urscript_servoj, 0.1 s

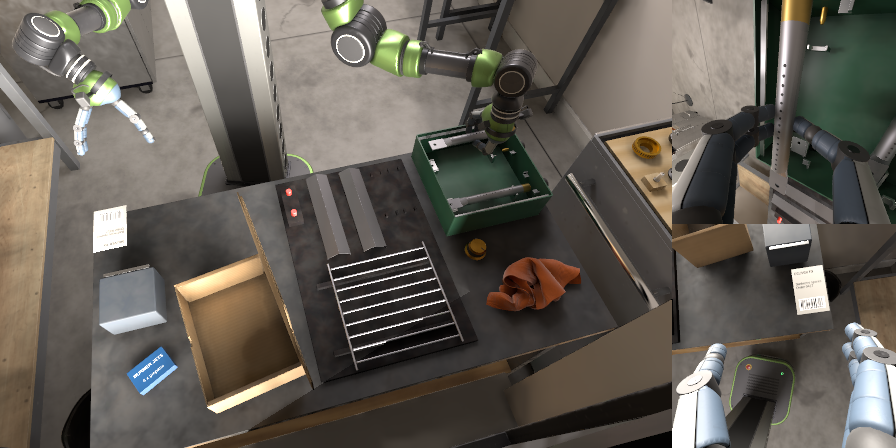R joints 5 -26 137 48 -97 71, 373 -142 219, 48 13 -87, 26 -97 0, 126, tips 0 -75 146, 12 74 147, -12 74 147. L joints 68 24 76 9 -92 131, 241 702 139, -44 -14 -88, 84 27 -47, 16, tips 0 17 144, 12 -16 146, -12 -16 146. Torso joints 734. Base. Camera 1009 386 982, -50 -2 -86, -5 100 0
servoj([0.0950, -0.4498, 2.3972, 0.8343, -1.6885, 1.2401]) # right
rq_move(0) # right
set_thumb([0.000, -0.075, 0.146]) # right
set_index([0.012, 0.074, 0.147]) # right
set_middle([-0.012, 0.074, 0.147]) # right
servoj([1.1856, 0.4195, 1.3256, 0.1633, -1.6050, 2.2819]) # left
rq_move(223) # left
set_thumb([0.000, 0.017, 0.144]) # left
set_index([0.012, -0.016, 0.146]) # left
set_middle([-0.012, -0.016, 0.146]) # left
set_torso([0.734])
set_base([0.000, 0.000, 0.0000])

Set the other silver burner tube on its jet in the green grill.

servoj([1.1980, 0.3978, 1.2514, 0.1898, -1.4897, 2.2430]) # left
rq_move(253) # left
set_thumb([0.000, -0.003, 0.135]) # left
set_index([0.012, -0.001, 0.140]) # left
set_middle([-0.012, -0.001, 0.140]) # left
set_base([0.000, 0.000, -0.0001])
